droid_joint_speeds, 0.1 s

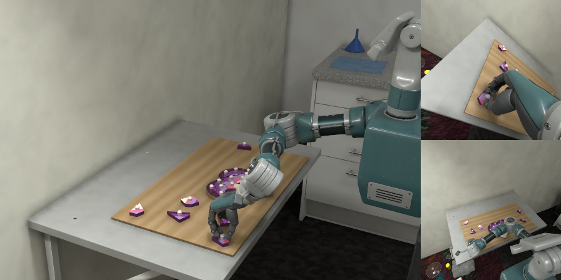R joints 75 -5 -92 101 41 -104 106, 400 203 39, -1 0 -100, 100 -10 -1, 15, tips 15 32 125, 23 61 126, 6 62 125, -10 40 66, -22 39 60. Torso joints 630. Base. Camera -103 1299 849, 41 -82 -41, -89 -45 2

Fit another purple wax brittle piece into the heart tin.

[-0.03, 0.00, -0.03, -0.02, -0.03, 0.02, 0.00, 0.85, 0.000, 0.000, 0.000, 0.000, 0.000, 0.000, 0.000, 0.000, 0.000, 0.000, 0.000, 0.000, 0.000, 0.000, 0.000, 0.000, 0.000, 0.000, 0.00]
